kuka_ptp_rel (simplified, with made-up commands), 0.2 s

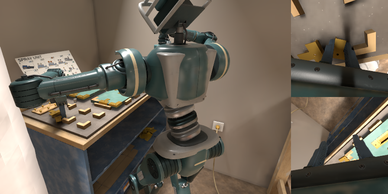R joints 107 41 -80 117 -69 103 -101, 359 -139 228, 0 0 -100, 0 100 0, 60. L joints 116 96 -123 112 -95 85 -66, 331 472 36, 0 1 -100, -99 -12 0, 24. Torso joints 373. Base. Camera -559 440 461, 83 -41 -39, -44 -90 -1

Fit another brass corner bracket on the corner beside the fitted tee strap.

L: PTP_REL {A1 1.12, A2 0.22, A3 2.98, A4 0.58, A5 1.32, A6 3.87, A7 0.14}
L: GRIP(13.9)
